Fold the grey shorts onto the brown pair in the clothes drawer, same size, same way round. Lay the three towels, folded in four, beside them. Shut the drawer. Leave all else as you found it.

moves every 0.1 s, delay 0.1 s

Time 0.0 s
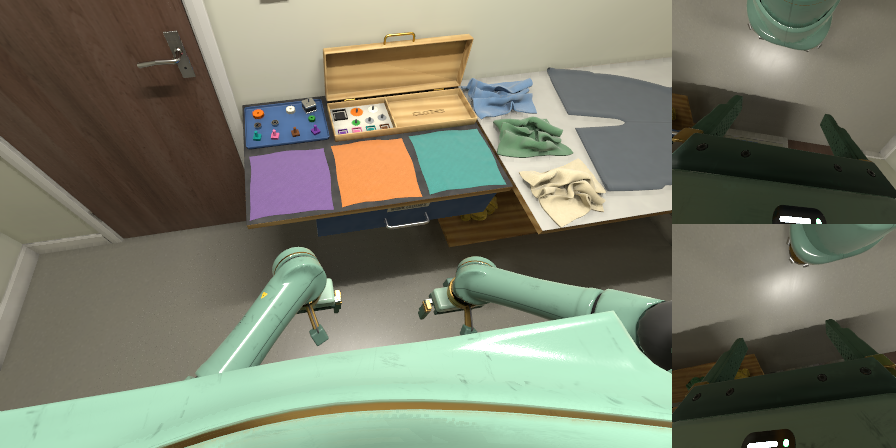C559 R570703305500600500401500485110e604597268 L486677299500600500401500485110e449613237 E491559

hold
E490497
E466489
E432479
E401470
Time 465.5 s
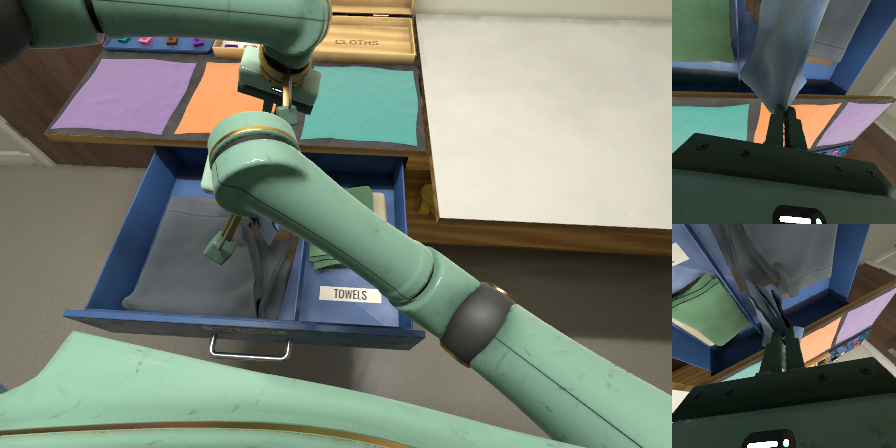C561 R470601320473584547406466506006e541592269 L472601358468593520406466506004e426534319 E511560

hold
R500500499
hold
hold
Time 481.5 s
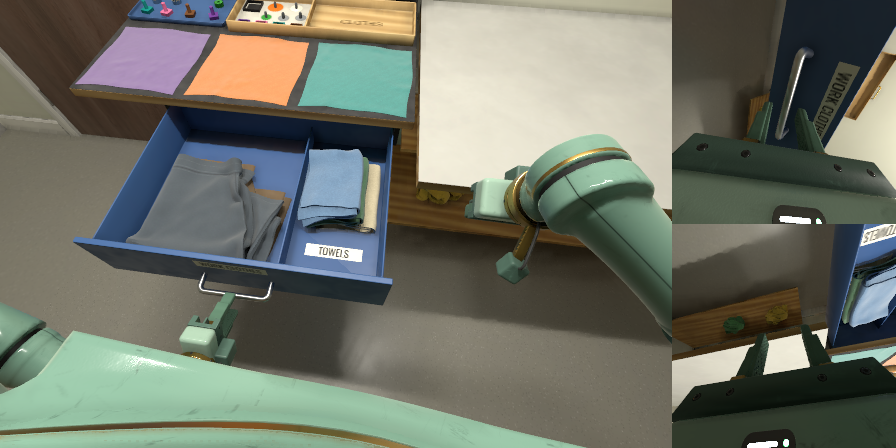C561 R561609316507590542401500516046e610588251 L452654295512547588507412546030e391587272 E511560

L501506514
L501503508
hold
hold
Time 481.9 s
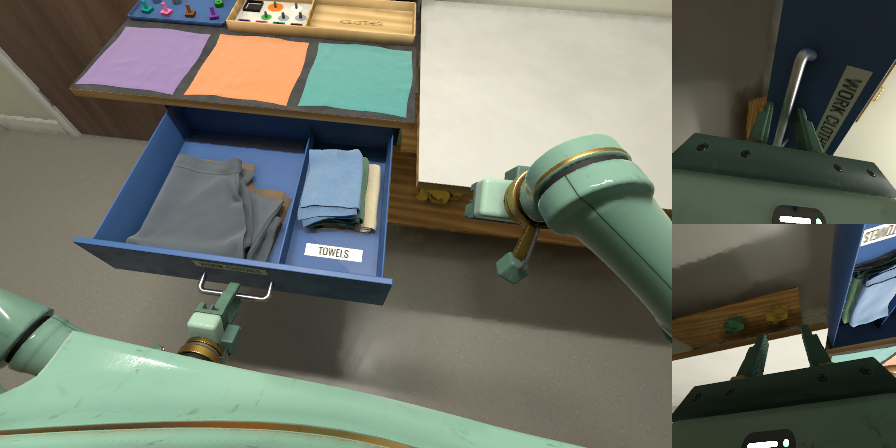C561 R561609316507590542401500516046e610588251 L452656300512547588507412546030e392587273 E511560

L500500500500500500495
hold
hold
L500499500500500500495
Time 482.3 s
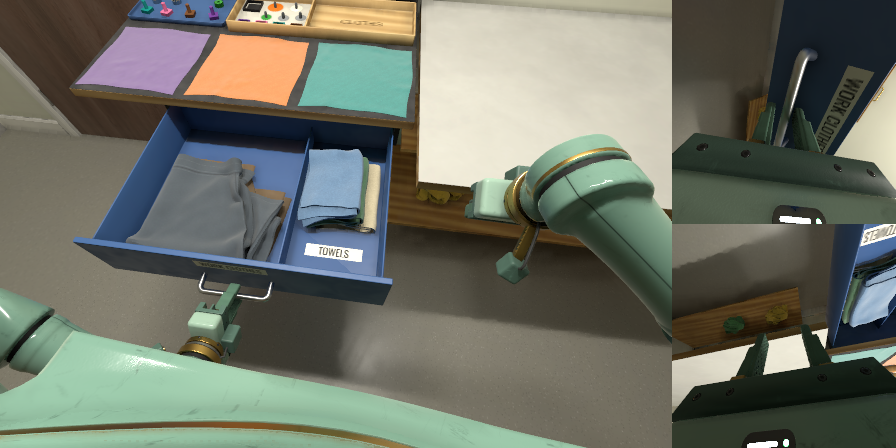C561 R561609316507590542401500516046e610588251 L452656300512547587507412546020e392587273 E511560

hold
L500499499500500500495
hold
L500500500500500500495
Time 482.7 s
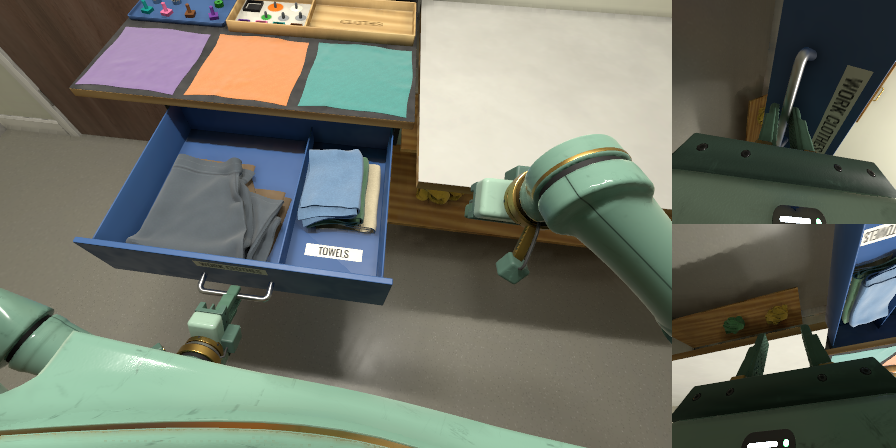C561 R561609316507590542401500516046e610588251 L452656300512547587507412546015e392587273 E511560

hold
L500501499500500500497
hold
L500501499499500500497
L500501499499500500497
hold
L500501499500500500497
L500501499500500500497
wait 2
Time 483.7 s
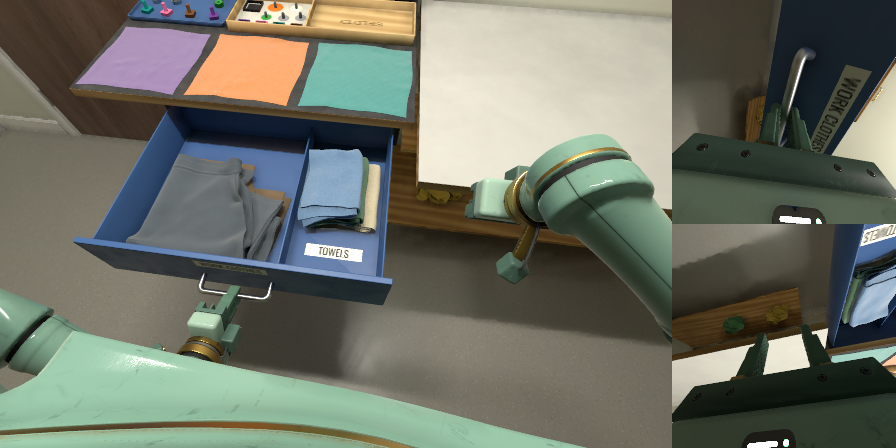C561 R561609316507590542401500516046e610588251 L452655300512546588506411546012e392587273 E511560

L500501499499500500497
L500501499499500500497
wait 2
L500501500
L500500502500500500497
L501499505500500500497
L501499508500500500497e502497508
L502499512
L502499514
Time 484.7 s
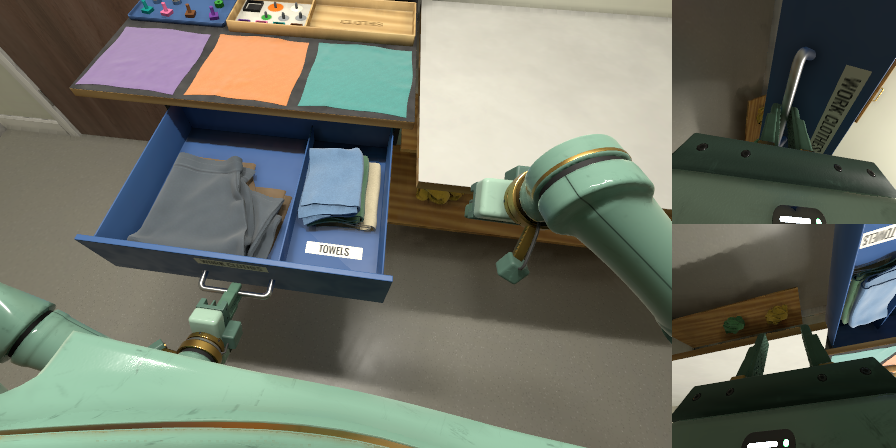C561 R561609316507590542401500516046e610588251 L452656303513547587506412546012e392586276 E511560

L502499517
L503499518
L503499521
L503499523
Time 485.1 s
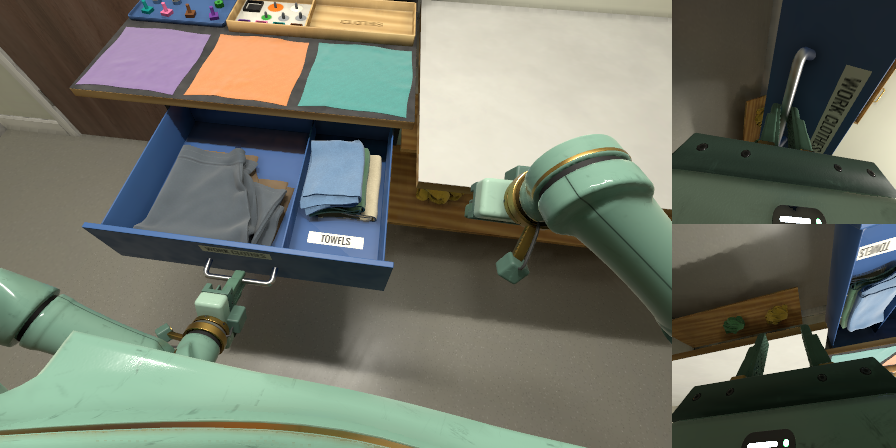C561 R561609316507590542401500516046e610588251 L453655310513547587506412547012e393585279 E511560

L503500524
L504500525e505495513
L504500527e506494514
L504500529e506495514
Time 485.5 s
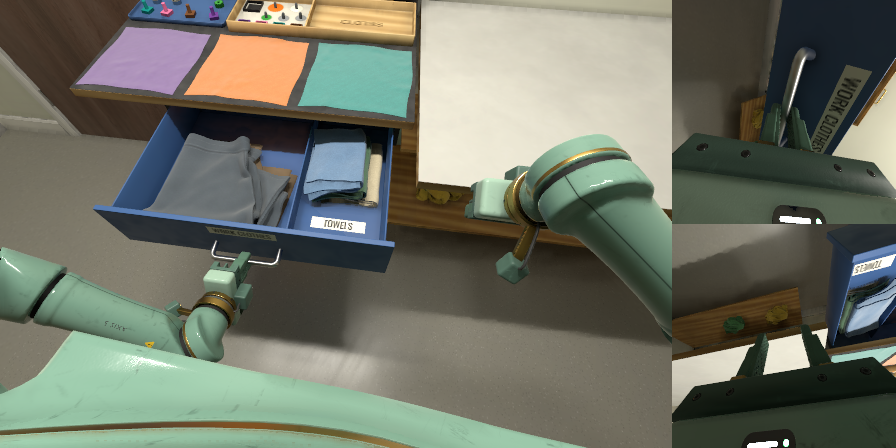C561 R561609316507590542401500516046e610588251 L455656321513547587506412546012e395582284 E511560

L504500531
L504500530
L505500532
L505500533
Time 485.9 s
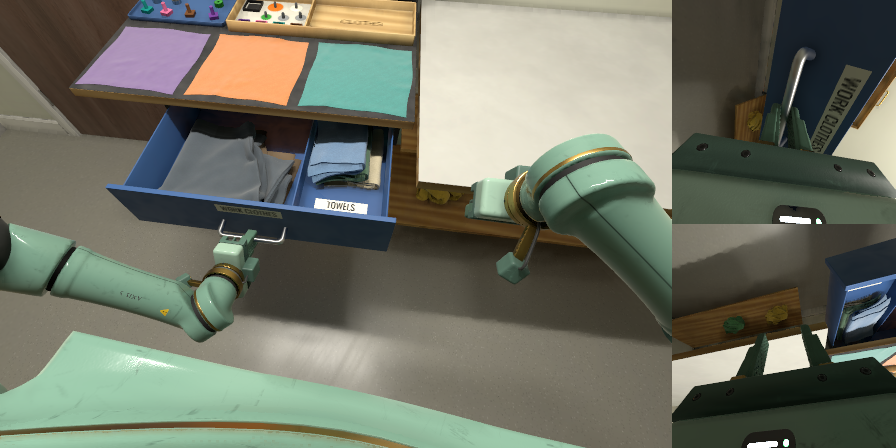C561 R561609316507590542401500516046e610588251 L457655335513547588506412546012e398580289 E511560

L505500533e510494514
L505500533e512494515
L505500533
L505500533
